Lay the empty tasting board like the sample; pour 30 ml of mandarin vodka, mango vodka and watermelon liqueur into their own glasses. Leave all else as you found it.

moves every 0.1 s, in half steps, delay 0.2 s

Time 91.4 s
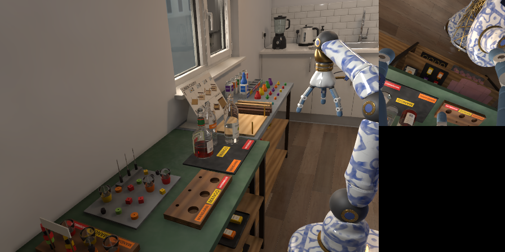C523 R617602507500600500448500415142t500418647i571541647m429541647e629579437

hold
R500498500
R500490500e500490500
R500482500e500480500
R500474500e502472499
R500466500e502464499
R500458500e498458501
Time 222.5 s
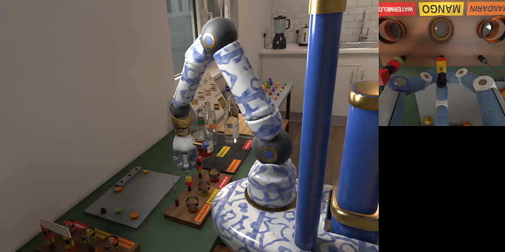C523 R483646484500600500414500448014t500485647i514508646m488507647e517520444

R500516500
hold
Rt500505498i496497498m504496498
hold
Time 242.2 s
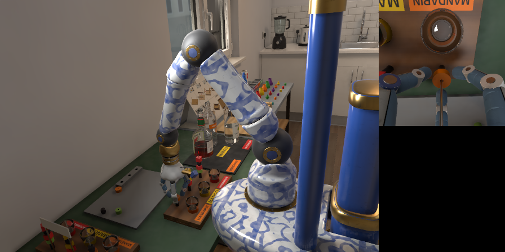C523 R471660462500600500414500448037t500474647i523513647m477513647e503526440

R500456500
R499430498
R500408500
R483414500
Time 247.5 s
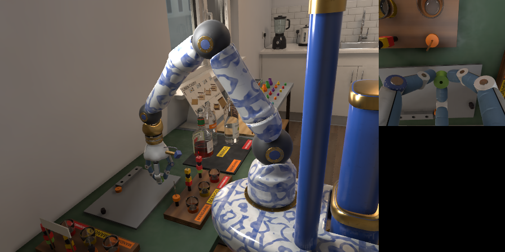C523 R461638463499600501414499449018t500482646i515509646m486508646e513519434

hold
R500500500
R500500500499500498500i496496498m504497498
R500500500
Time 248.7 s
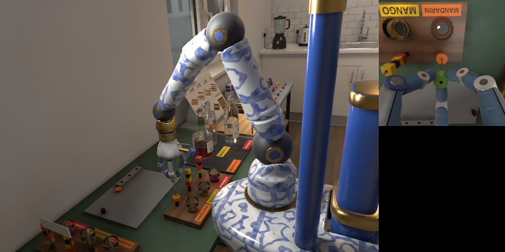C523 R471639462500600500415500448019t500481647i515508646m486508646e519517433

R498528501
R500536500
R500542500
R500544500
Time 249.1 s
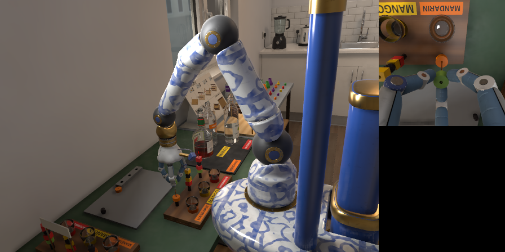C523 R471644462500600500414500448019t500481647i515508646m486508646e515518435

R500544500
R500538500
R500530500
R502516499
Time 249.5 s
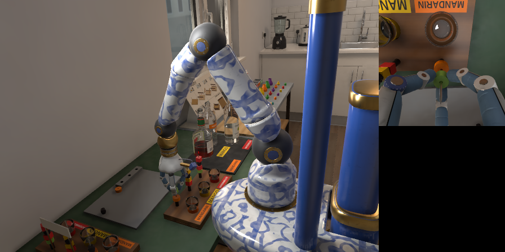C523 R471654462500600500414500448019t500481647i515508646m486508646e508522437

hold
hold
Rt500505498i495497498
Rt500504499i496498499m503498499
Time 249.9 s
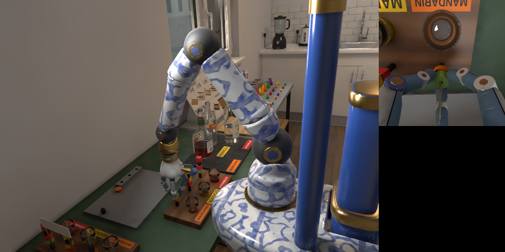C523 R471657462500600500414500448019t500481646i515508646m486508646e505524439

Rt500501500i499499500m501499500
Rt500499500i501500500m499500500
Rt500498500m499501500
Rt500498500i502501500m498501500
Rt500497500i502501500m498501500
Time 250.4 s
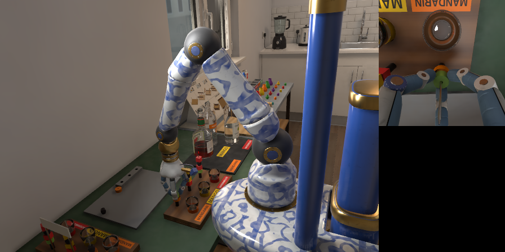C523 R471657462500600500414500448021t500480647i516509647m485508646e505524439

Rt500495500i506503500m495503500
Rt500493500i508504500m492505500
hold
Ri504503500
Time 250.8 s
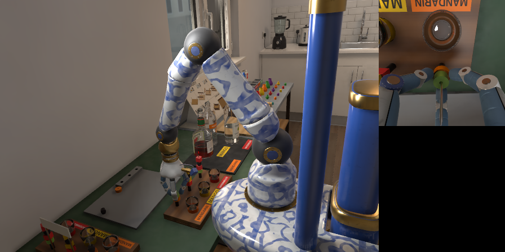C523 R471658462500600500414500448029t500476647i519511647m482510646e505524439

hold
hold
hold
R500496500
R500490500
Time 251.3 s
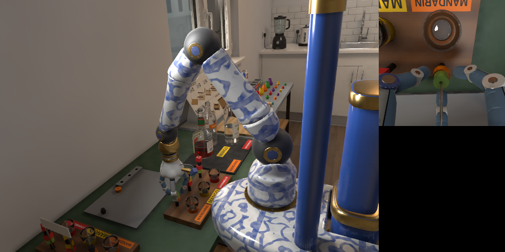C523 R471658462500600500414500448040t500472647i525514647m476514646e505524439

R500470500
R500444500
R498418501
R491412505
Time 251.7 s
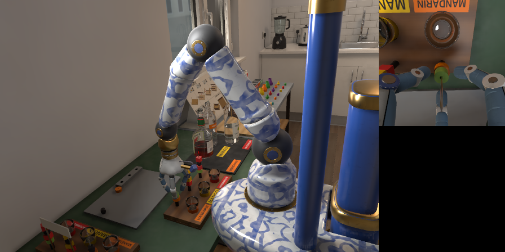C523 R471653462500600500414500448040t500472647i525514647m476514646e507523438

R461450522
R428494542e444526511
R411522550499498498500
R410530551
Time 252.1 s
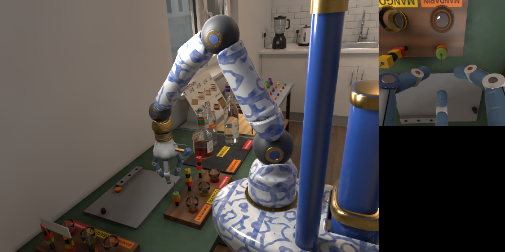C523 R465639465500600500414500448040t500472647i525514647m476514646e516518435

R413532549501498502500
R413534549
R411534550
R411534550501498502500
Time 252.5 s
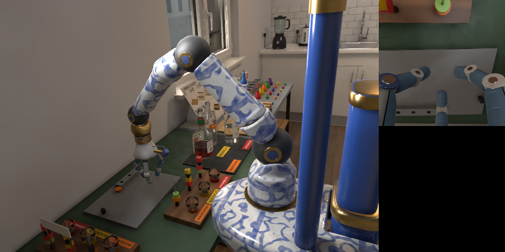C523 R445645476501600500415501447040t500472647i525514647m476514646e499529440

R411534550
R411536550501498504500
R411536548
R415534547501498502500
